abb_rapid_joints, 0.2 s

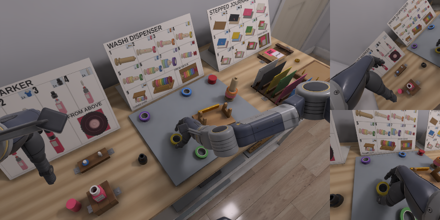R joints 6 68 -98 93 20 -76 129, 488 110 885, 18 47 -87, 93 -36 0, 38, tips 15 10 124, 15 83 126, 6 44 74, -10 41 66, -22 39 60. L joints 90 89 -46 101 91 -97 10, 393 424 1170, 0 0 -100, -100 0 0, 96, tips 15 12 123, 21 -106 124, 4 -106 125, -13 -107 122, -28 -104 102. Torso joints 573. Base. Camera 148 257 1507, 60 -18 -78, -33 -94 -3
T_ROB_R: MoveAbsJ [6.1,67.5,-97.8,93.0,20.5,-76.3,129.3], vmax, fine, tool0;
T_ROB_R: g_MoveTo 37.7;
T_ROB_R: Set_thumb [15.0,10.4,124.4];
T_ROB_R: Set_index [15.5,82.6,125.7];
T_ROB_R: Set_middle [6.3,43.5,74.3];
T_ROB_R: Set_ring [-10.0,40.5,65.9];
T_ROB_R: Set_little [-21.5,39.4,59.8];
T_ROB_L: MoveAbsJ [89.9,89.3,-46.4,100.6,90.7,-96.6,10.3], vmax, fine, tool0;
T_ROB_L: g_MoveTo 96.0;
T_ROB_L: Set_thumb [15.1,12.0,123.1];
T_ROB_L: Set_index [21.1,-105.7,124.2];
T_ROB_L: Set_middle [4.0,-106.2,125.3];
T_ROB_L: Set_ring [-12.5,-106.9,121.5];
T_ROB_L: Set_little [-28.1,-104.4,102.2];
Set_torso [573.3];
Set_base [0.0,0.0,0.0];

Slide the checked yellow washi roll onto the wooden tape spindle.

T_ROB_R: MoveAbsJ [6.2,67.2,-98.0,92.7,20.2,-76.0,129.3], vmax, fine, tool0;
T_ROB_R: g_MoveTo 36.3;
T_ROB_R: Set_thumb [15.0,12.9,124.4];
T_ROB_R: Set_index [15.5,80.7,125.8];
T_ROB_R: Set_middle [6.3,43.5,74.4];
T_ROB_R: Set_ring [-10.0,40.6,65.3];
T_ROB_R: Set_little [-21.3,39.5,59.9];
Set_base [0.0,-0.1,0.0];
